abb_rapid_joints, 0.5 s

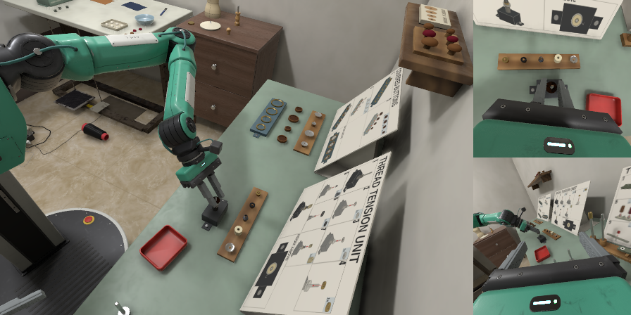R joints 43 47 -52 117 -74 24 -32, 551 -38 207, 30 95 -7, 94 -30 -17, 110. L joints 44 79 -58 130 -136 61 59, 529 379 86, 61 0 -79, 1 -100 0, 23. Torso joints 538. Camera 795 40 695, -37 59 -72, 79 60 8
T_ROB_R: MoveAbsJ [42.9,46.6,-51.8,117.3,-74.2,23.7,-32.2], vmax, fine, tool0;
T_ROB_R: g_MoveTo 110.0;
T_ROB_L: MoveAbsJ [44.0,79.5,-57.9,129.6,-136.2,61.5,58.6], vmax, fine, tool0;
T_ROB_L: g_MoveTo 22.9;
Set_torso [537.8];

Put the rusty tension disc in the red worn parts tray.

T_ROB_L: MoveAbsJ [42.8,78.9,-58.5,129.1,-138.1,60.6,59.4], vmax, fine, tool0;
T_ROB_L: g_MoveTo 0.0;
